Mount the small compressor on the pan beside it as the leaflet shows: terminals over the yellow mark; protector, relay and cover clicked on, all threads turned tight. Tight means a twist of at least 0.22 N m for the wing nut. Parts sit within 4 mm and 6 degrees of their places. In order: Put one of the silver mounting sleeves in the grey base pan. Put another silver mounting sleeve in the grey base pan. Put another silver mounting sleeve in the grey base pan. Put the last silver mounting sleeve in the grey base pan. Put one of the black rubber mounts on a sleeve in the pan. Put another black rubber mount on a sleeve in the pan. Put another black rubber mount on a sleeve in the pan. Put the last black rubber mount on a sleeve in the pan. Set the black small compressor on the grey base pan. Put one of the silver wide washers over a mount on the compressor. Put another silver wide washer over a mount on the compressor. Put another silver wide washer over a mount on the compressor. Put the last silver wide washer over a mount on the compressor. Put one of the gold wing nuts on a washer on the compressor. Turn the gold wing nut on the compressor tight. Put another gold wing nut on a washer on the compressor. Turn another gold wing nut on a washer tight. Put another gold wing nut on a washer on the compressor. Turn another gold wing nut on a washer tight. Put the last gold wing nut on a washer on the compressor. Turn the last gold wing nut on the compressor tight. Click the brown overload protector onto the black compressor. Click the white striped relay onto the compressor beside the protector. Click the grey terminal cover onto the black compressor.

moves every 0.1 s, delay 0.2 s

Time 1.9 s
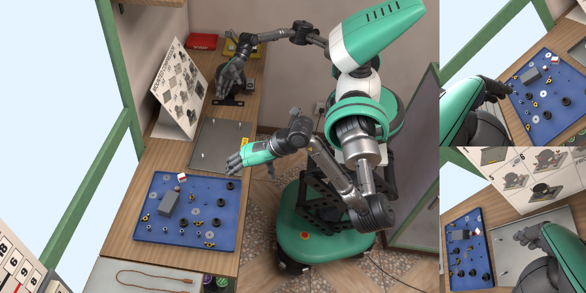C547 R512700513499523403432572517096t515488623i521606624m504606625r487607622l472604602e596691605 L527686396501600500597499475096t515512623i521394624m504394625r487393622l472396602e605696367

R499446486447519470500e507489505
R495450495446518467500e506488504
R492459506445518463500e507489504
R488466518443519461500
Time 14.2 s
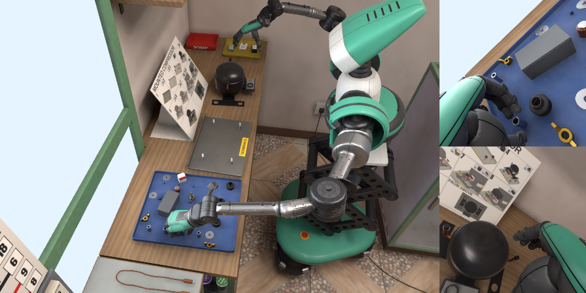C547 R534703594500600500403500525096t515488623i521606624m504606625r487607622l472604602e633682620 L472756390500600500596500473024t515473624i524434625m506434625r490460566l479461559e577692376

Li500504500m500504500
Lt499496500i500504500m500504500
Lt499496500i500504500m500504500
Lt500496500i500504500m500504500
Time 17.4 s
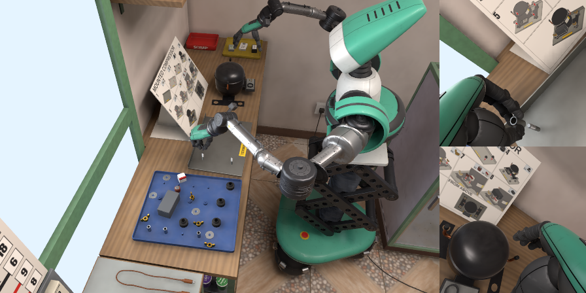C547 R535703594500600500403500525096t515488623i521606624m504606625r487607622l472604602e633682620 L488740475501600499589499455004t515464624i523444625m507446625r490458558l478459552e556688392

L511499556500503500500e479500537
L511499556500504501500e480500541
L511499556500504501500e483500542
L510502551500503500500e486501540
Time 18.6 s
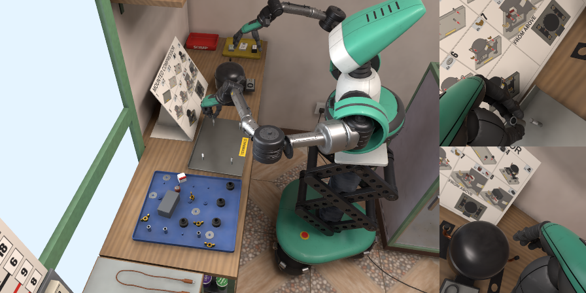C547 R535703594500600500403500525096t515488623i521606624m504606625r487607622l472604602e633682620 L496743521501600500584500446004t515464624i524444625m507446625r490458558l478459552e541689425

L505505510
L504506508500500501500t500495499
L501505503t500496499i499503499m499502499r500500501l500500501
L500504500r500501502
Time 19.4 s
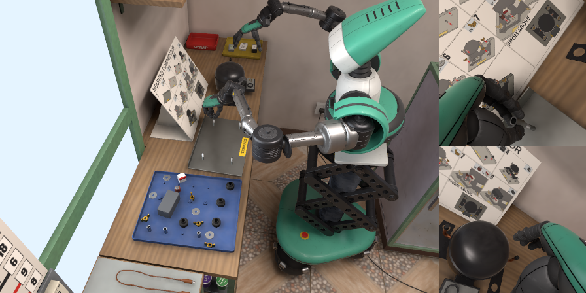C547 R534703594500600500403500525096t515488623i521606624m504606625r487607622l472604602e633682620 L497746524499600500584501446004t515464624i524444626m506446625r490458559l478459553e540691427

L500501502
L498501501
L498501499
L500502498
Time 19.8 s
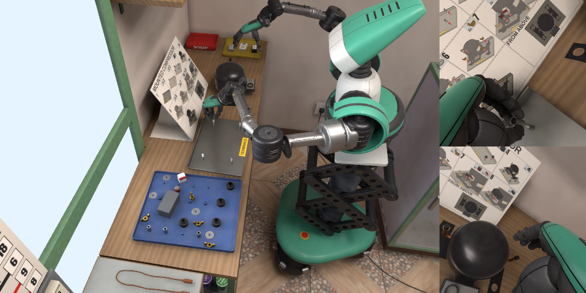C547 R535703594500600500403500525096t515488623i521606624m504606625r487607622l472604602e633682620 L498746524499600500584501446004t514464624i524444626m506446625r490458559l479459554e540691427

L501503499
L502505500t501494498
L501507500
L501511500
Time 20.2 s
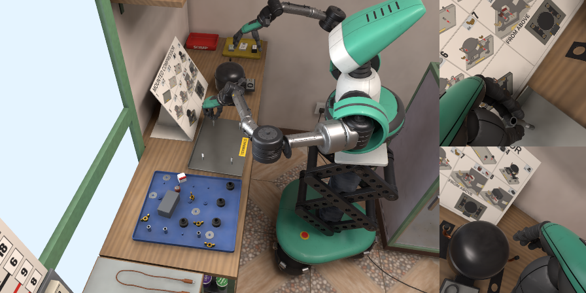C547 R534703594500600500403500525096t515488623i521606624m504606625r487607622l472604602e633682620 L497747524499600500584501446004t514464624i524444626m506446625r490458559l479459554e540691427

L501514500i499504499
L501515500
L501513500r500500499
L500509500i499505498e500501502
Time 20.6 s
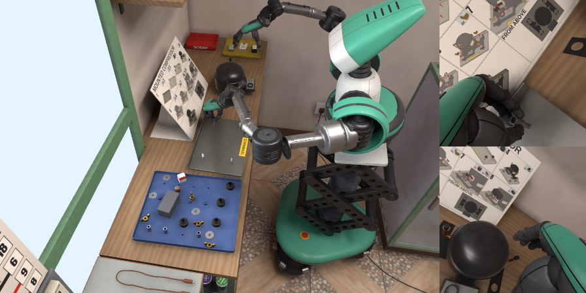C547 R534703594500600500403500525096t515488623i521606624m504606625r487607622l472604602e633682620 L497750524499600500584501446004t515464624i524444626m506446625r490458559l479459554e540693427

L500506500
Lm500503498l500500499
Lr500499499
Lt501494498
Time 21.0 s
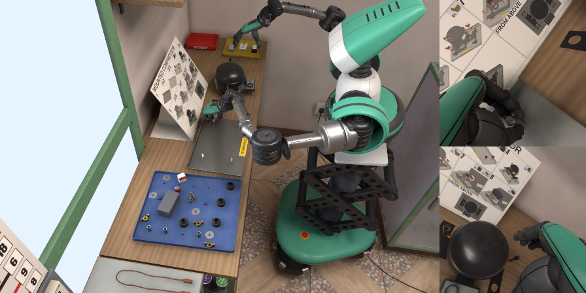C547 R534703594500600500403500525096t515488623i521606624m504606625r487607622l472604602e633682620 L497755524499600500584501446004t515464624i524444626m506446625r490458559l479459554e540694428

Lm500503499
hold
hold
Lt501496499i499503499m500502499
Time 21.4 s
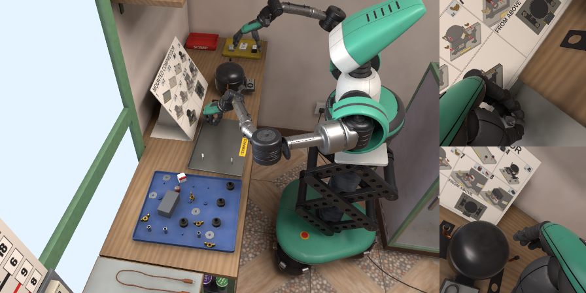C547 R534703594500600500403500525096t515488623i521606624m504606625r487607622l472604602e633682620 L497756524499600500584501446004t515464624i524444626m506446625r490458558l478459553e540695428

Lt500499500i500501500m500501500
Lt500501500i500499500m500499500
Lt500501500i500499500m500498500
Lt500502500i500498500
Lt500502500i500498500m500497500
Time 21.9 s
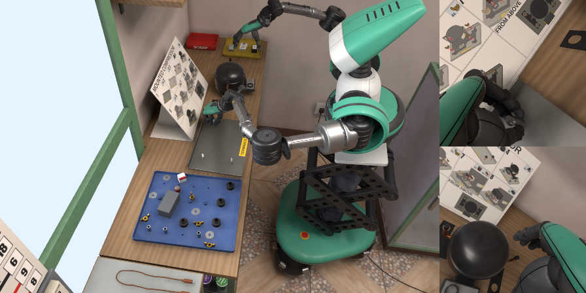C547 R534703594500600500403500525096t515488623i521606624m504606625r487607622l472604602e633682620 L497756524499600500584501446006t515465624i525443626m506445625r490458558l478459553e540695428

Lt500506500i500493500m500492500r500501501l500500501
Lt500511500i499488500m500486500r500500502
Lt500512500i499487500m500486500r500500502l500500502
Lt501508500m500491500r500503504l501502504
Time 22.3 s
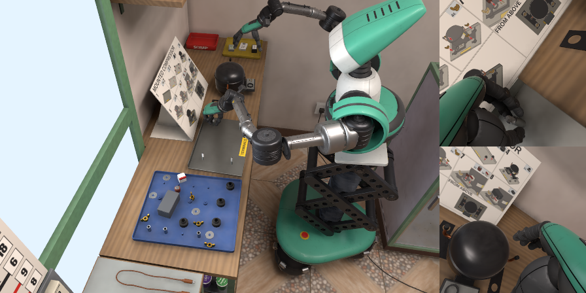C547 R535703594500600500403500525096t515488623i521606624m504606625r487607622l472604602e633682620 L497756524499600500584501446015t514469624i525439626m506439625r490458558l478459553e540695428

Lr500503504
Lr500502504l501501504
L501498499l500500502
L500487498l500500502
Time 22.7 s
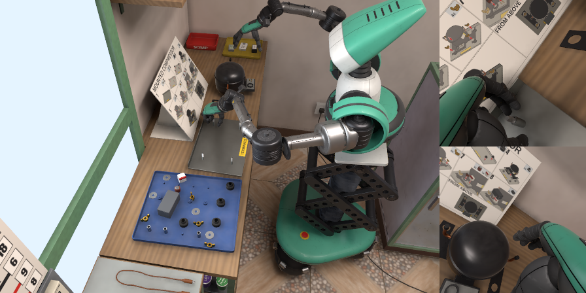C547 R534703594500600500403500525096t515488623i521606624m504606625r487607622l472604602e633682620 L497756524499600500584501446036t515478624i524428626m506428625r490461563l479461557e540695428

L500474494r500499501
L499465483r500499501
L498464469r500499501
L496467457r500500501e511484461
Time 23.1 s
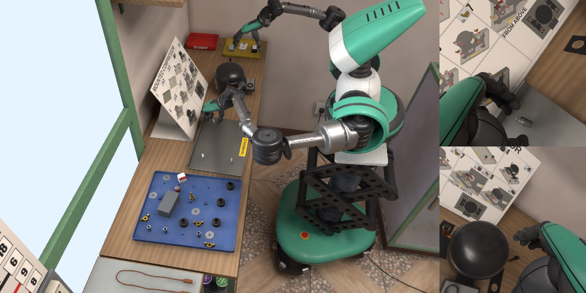C547 R534703594500600500403500525096t515488623i521606624m504606625r487607622l472604602e633682620 L497749522499600500584501446036t515479624i524427626m506428625r490460565l479461559e540693426

L496473452500501499500e514487459
L496482448e518492457
L496491446500502499500e522498456
L495496444e525500457
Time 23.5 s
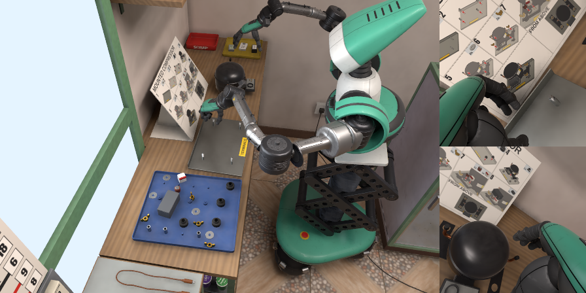C547 R534703594500600500403500525096t515488623i521606624m504606625r487607622l472604602e633682620 L496738508499600500584501446036t515479624i524427626m506428625r490460566l479461559e544687413

L495499443e527501460
L495500443499501500500e529502462
L496500444e529501467
L496500444
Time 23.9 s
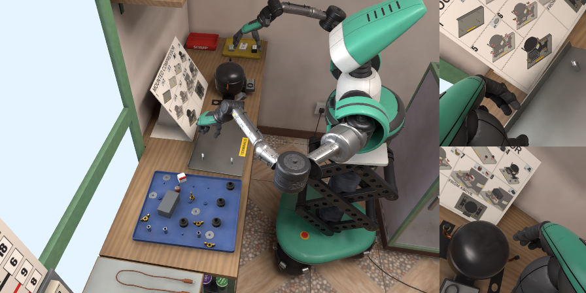C547 R535703594500600500403500525096t515488623i521606624m504606625r487607622l472604602e633682620 L494736483499600501583501444036t515479624i524427626m506428625r490460566l479461559e554687395

L495500444500501499500
L495500444
L495500444500501500500
L496500444
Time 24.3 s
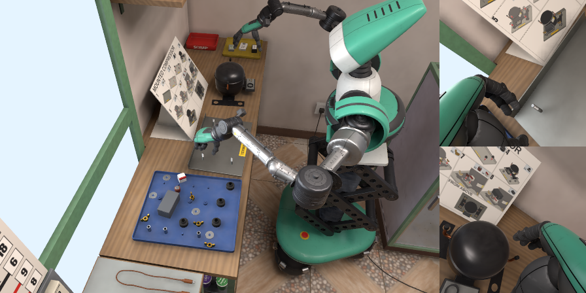C547 R535703594500600500403500525096t515488623i521606624m504606625r487607622l472604602e633682620 L493736464499600500582501443036t515479624i524427626m506428625r490460566l479461559e566688383

L495501443499501500500
L495504444
L495507444
L496509445
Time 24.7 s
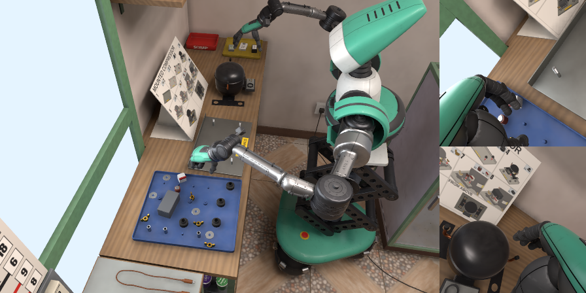C547 R535703594500600500403500525096t515488623i521606624m504606625r487607622l472604602e633682620 L490736438499600500581501441036t515479624i524427626m506428625r490460566l479461559e578688375

L496511445500501500500
L496514446
L496516446499501500500
L496518446499501500500
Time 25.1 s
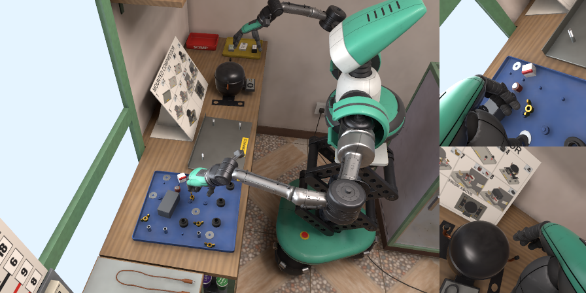C547 R535703594500600500403500525096t515488623i521606624m504606625r487607622l472604602e633682620 L489740416499600500580501440036t515479624i524427626m506428625r490460566l479461559e585688372

L496518448
L496516453
L497513461499501500500
L499507477
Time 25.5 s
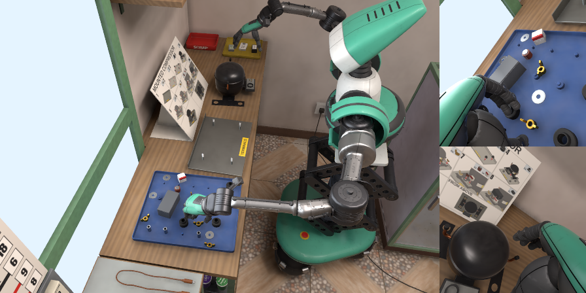C547 R535703594500600500403500525096t515488623i521606624m504606625r487607622l472604602e633682620 L487747395500600500580500440036t515479624i524427626m506428625r490460566l479461559e588689371

L500502492
hold
hold
hold
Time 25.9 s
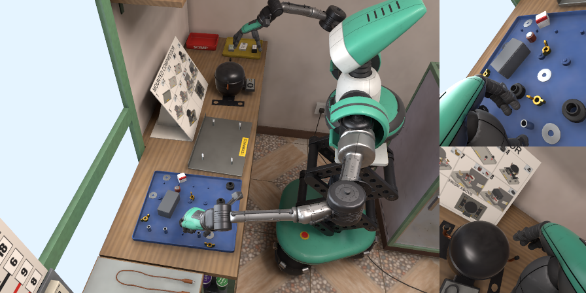C547 R534703594500600500403500525096t515488623i521606624m504606625r487607622l472604602e633682620 L486750387500600500579500439036t515479624i524427626m506428625r490460566l479461559e587689371

hold
L500506500t500498500i500504499m500502500
L500511501501499499500t500496500i500506499m500505500
L500515501t500496500i500506500
L500514500500500500500t500496500i500504500m500505500
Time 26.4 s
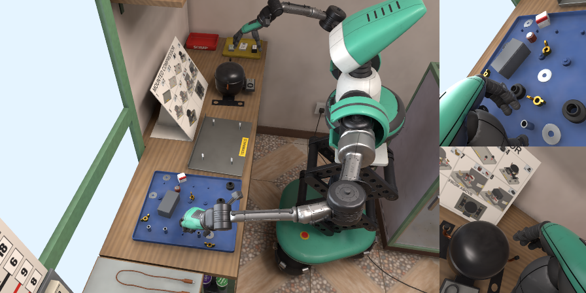C547 R534703594500600500403500525096t515488623i521606624m504606625r487607622l472604602e633682620 L486750387500600500579500439036t515479624i524427626m506428625r490460566l479461559e586689371

L500513499t500497500i500504500m500505500
L500509500t500497500i500505500m500505500
L500504500t500497500m500505500
Lt499496500i500504500m500505500
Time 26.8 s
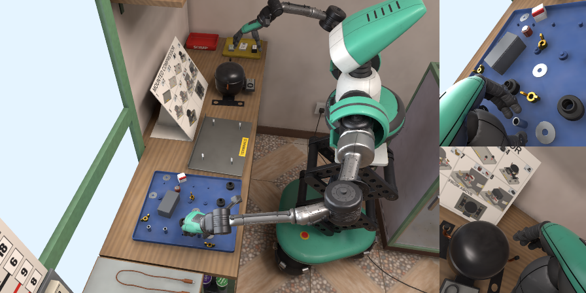C547 R534703594500600500403500525096t515488623i521606624m504606625r487607622l472604602e633682620 L486756388500600500579500439024t515474624i524435625m506434625r490460566l479461559e585690372

Lt499496500i500505500m500505500
Lt500496500i500505500m500505500
Lt500496500i500505500m500505500
Lt500496500i500505500m500505500
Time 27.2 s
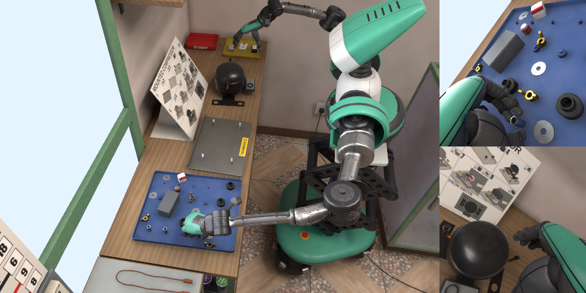C547 R534703594500600500403500525096t515488623i521606624m504606625r487607622l472604602e633682620 L486757388500600500579500439014t515470624i524440625m506440625r490460566l479461559e585690372

Lt500496500i500505500m500505500
Lt500499500i500503500m500501500
Lt500496499i499502499m500502499r500500499
Lt501493498i499503498m500503498r500500497l501500497
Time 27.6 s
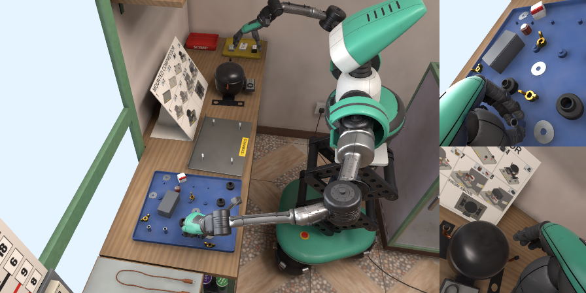C547 R535703594500600500403500525096t515488623i521606624m504606625r487607622l472604602e633682620 L486757388500600500579500439006t515466625i524445626m506445626r490460566l479461559e585690372

hold
L500499500t501492498i499505499m500505498r500500497
L500496500i499505499r500500497l500500497
L502490505
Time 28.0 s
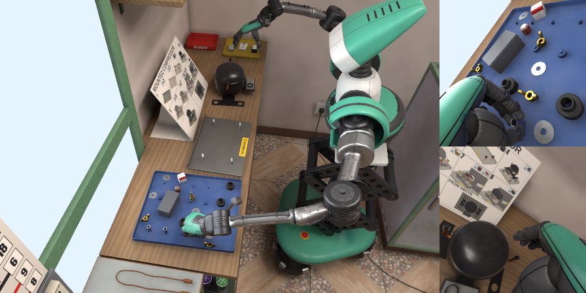C547 R534703594500600500403500525096t515488623i521606624m504606625r487607622l472604602e633682620 L486757388500600500579500439005t515465624i524445625m506446625r490460564l479461557e585690372

L505482513r500500497
L508478527r500499498l500499498
L512479540t500493498i499504498m500503498
L514482549501500500500
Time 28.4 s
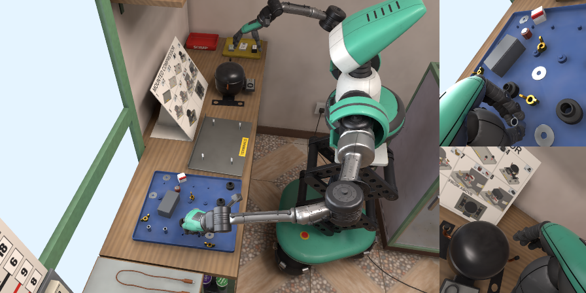C547 R534703594500600500403500525096t515488623i521606624m504606625r487607622l472604602e633682620 L487754390500600500579500439004t515465624i524446626m506446626r490460560l479461555e586689371

L516484552t500492498m500504498r500499499l500499499
L515484553
L516486553
L516488553r499499499
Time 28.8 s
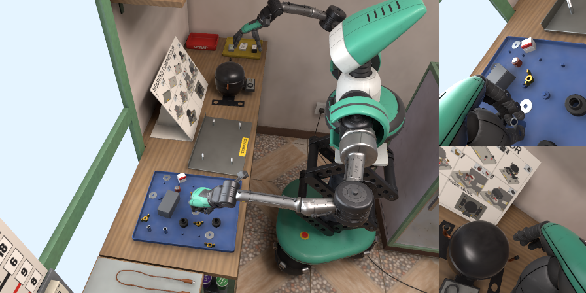C547 R535703594500600500403500525096t515488623i521606624m504606625r487607622l472604602e633682620 L492746407500600500580500439004t515465624i524446625m507446625r490459559l479460553e591688370

L516490554
L516493554
L516495554501501499500
L517498554
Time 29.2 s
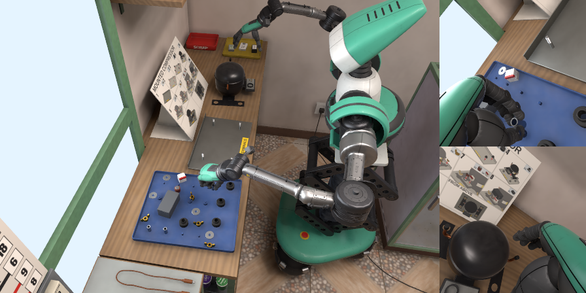C547 R535703594500600500403500525096t515488623i521606624m504606625r487607622l472604602e633682620 L498741429500600500580500439004t515465624i524446625m507446625r490458558l478459552e590688370

L517499555
L517500555e474503512
L516500555
L516499554
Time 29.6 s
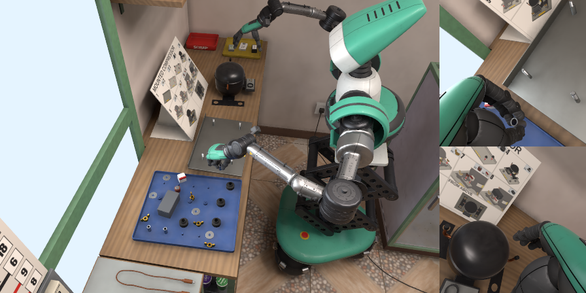C547 R534703594500600500403500525096t515488623i521606624m504606625r487607622l472604602e633682620 L505740450500600500579500439004t515465624i524446625m507446625r490458558l478459552e582689373

L517500554
L517499554
L516499554e464504531
L517500555t502492498e464503535
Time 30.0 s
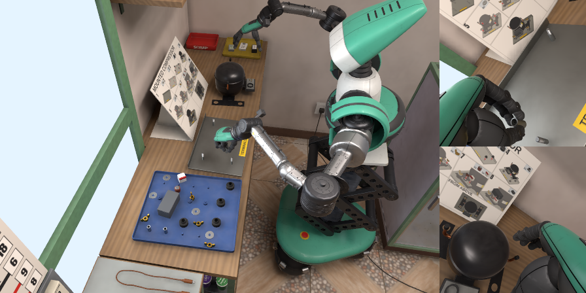C547 R535703594500600500403500525096t515488623i521606624m504606625r487607622l472604602e633682620 L512740472501600500579500439004t515465624i524446625m507446625r490458558l478459552e570691380

L517500555e465503540
L517500554e468504543
L517500553e471504546
L515502548e476505544
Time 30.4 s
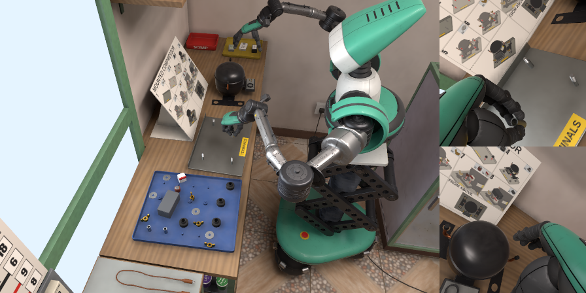C547 R534703594500600500403500525096t515488623i521606624m504606625r487607622l472604602e633682620 L518740494500600500579500439004t516465625i524446625m507446625r490458558l478459552e555693394

L512507540e483505537
L508509526
L504505512
hold
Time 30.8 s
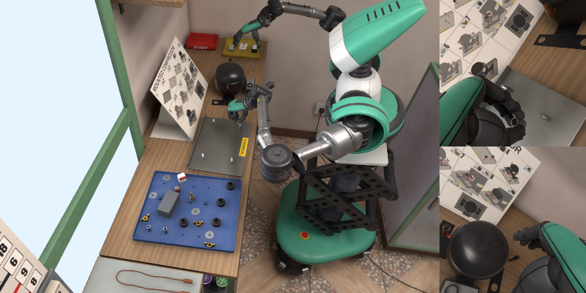C547 R535703594500600500403500525096t515488623i521606624m504606625r487607622l472604602e633682620 L524741513500600500579500439004t516465625i524446625m507446625r490458558l478459552e545695411

L500499499
hold
hold
hold
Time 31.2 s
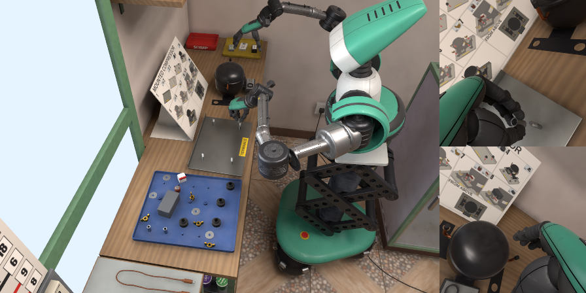C547 R535703594500600500403500525096t515488623i521606624m504606625r487607622l472604602e633682620 L525743516500600500579500439004t516465625i524446625m507446625r490458558l478459552e544695414

L504501504498500499500
L507503508495500499500t500492498
L506504508
L502504504
L499503500
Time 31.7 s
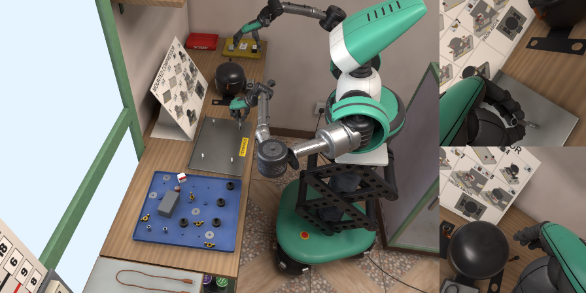C547 R535703594500600500403500525096t515488623i521606624m504606625r487607622l472604602e633682620 L526743517501600499579498439004t516465625i524446625m507446625r490458558l478459552e543695417

L498502498
L500502498
hold
L502501501
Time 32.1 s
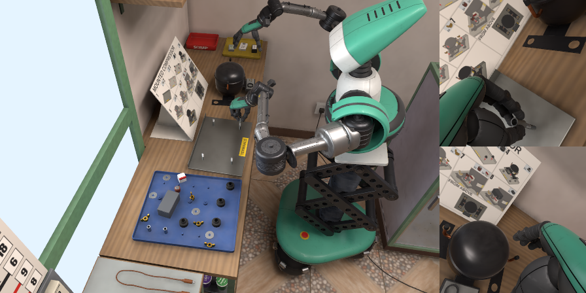C547 R534703594500600500403500525096t515488623i521606624m504606625r487607622l472604602e633682620 L526745518501600496579497439004t516465625i524446625m507446625r490458558l478459552e543696418

L500500502
L499501501
L498501500
L499502499
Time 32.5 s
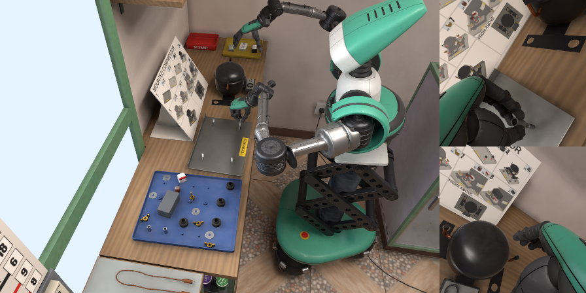C547 R535703594500600500403500525096t515488623i521606624m504606625r487607622l472604602e633682620 L527745518501600496579497439004t516465625i524446625m507446625r490458558l478459552e543696419

L501503499
L502505500
L502508500
L501512500
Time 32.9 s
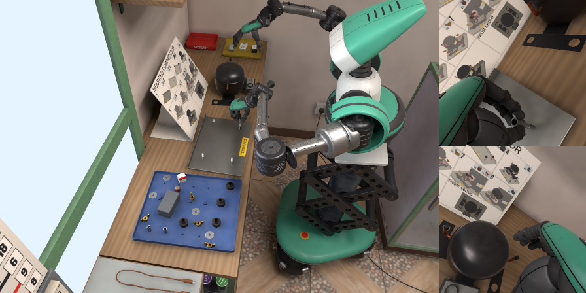C547 R534703594500600500403500525096t515488623i521606624m504606625r487607622l472604602e633682620 L526746518501600496579497439004t516465625i524446625m507446625r490458558l478459552e543697418

L501515500
L501514500
L501512500
L501509500
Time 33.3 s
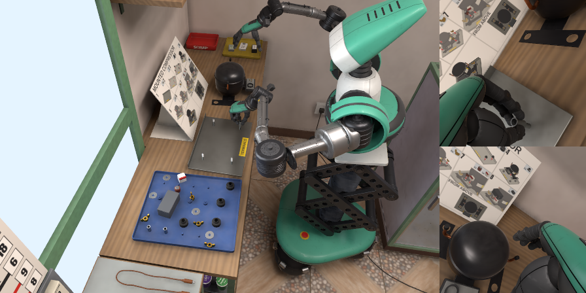C547 R534703594500600500403500525096t515488623i521606624m504606625r487607622l472604602e633682620 L527750518501600496579497439004t516465625i524446625m507446626r490458558l478459552e543699419

L501506500
L501503500
hold
hold
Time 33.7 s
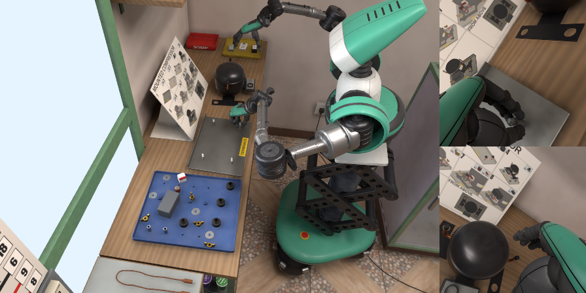C547 R534703594500600500403500525096t515488623i521606624m504606625r487607622l472604602e633682620 L527754518501600496579497439004t516465625i524446625m507446626r490458558l478459552e543701419

hold
Lt500496499i499502500m500502499
Lt501500500i500501500m500501500
Lt500501500i500499500m500499500
Lt500502500i500499499m500499500
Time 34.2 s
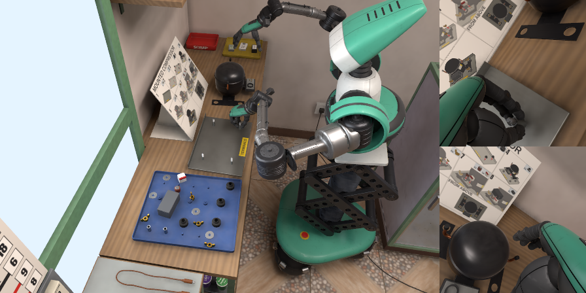C547 R534703594500600500403500525096t515488623i521606624m504606625r487607622l472604602e633682620 L527755518501600496579497439005t516465625i524445626m507445626r490458558l478459552e544701419

Lt500502500i500497500m500498500
Lt500503500i500497500m500497500
Lt500508500i500490500m500490499r500500502l500501502
Lt500512500i500486500m499483498l501502503
